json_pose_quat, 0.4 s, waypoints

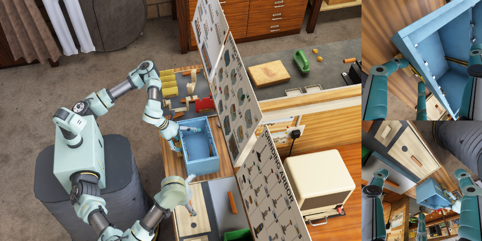R 440 -322 229, 14 34 -93, -34 90 28, 142, tips 0 -82 147, 71 41 147, -71 41 147. L 483 24 80, 47 -11 -87, 88 9 47, 106, tips 0 104 135, 34 -20 146, -34 -20 146. Base. Camera 414 -936 1527, 5 60 -80, 98 -16 -7
{"right": {"position": [0.440, -0.322, 0.229], "rotation": [0.097, -0.159, 0.970, 0.159], "gripper": 0.142, "thumb": [0.000, -0.082, 0.147], "index": [0.071, 0.041, 0.147], "middle": [-0.071, 0.041, 0.147]}, "left": {"position": [0.483, 0.024, 0.080], "rotation": [0.218, 0.664, 0.705, 0.126], "gripper": 0.106, "thumb": [0.000, 0.104, 0.135], "index": [0.034, -0.020, 0.146], "middle": [-0.034, -0.020, 0.146]}, "base": [0.000, 0.000, 0.000]}

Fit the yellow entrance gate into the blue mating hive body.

{"left": {"position": [0.482, 0.031, 0.084], "rotation": [0.302, 0.630, 0.714, 0.039], "gripper": 0.105, "thumb": [0.000, 0.103, 0.135], "index": [0.034, -0.019, 0.146]}}
